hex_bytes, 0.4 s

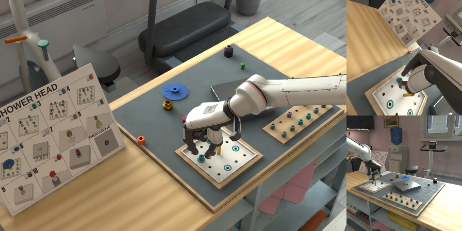R 85 1090 978, 1 100 1, -92 1 39, 7, tips 21 47 176, 22 87 178, 9 63 94, -15 60 84, -32 57 76. Base. Camera 2008, 0 69 72, 100 0 0

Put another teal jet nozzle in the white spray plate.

66F69C5C87F67FA77CF348008008008008008007F58038338017FE85280E7F8829800800800
